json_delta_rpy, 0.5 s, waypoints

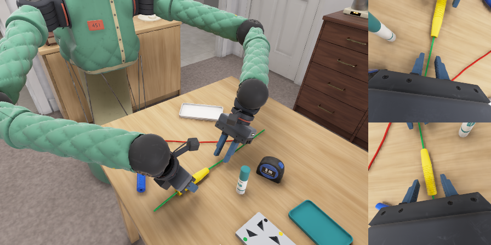R 948 -64 35, -9 50 -86, 99 17 -1, 53. L 923 83 33, 9 -49 -87, -98 -18 0, 27. Camera 1307 -291 589, -66 41 -63, 52 85 0

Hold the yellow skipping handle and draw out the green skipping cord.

{"right": {"position": {"x": -0.9, "y": -0.4, "z": -15.7}, "rotation": {"roll": 0.0, "pitch": -0.1, "yaw": 0.0}}, "left": {"position": {"x": -0.8, "y": -0.2, "z": -18.2}, "rotation": {"roll": -0.1, "pitch": 0.0, "yaw": -0.5}}}
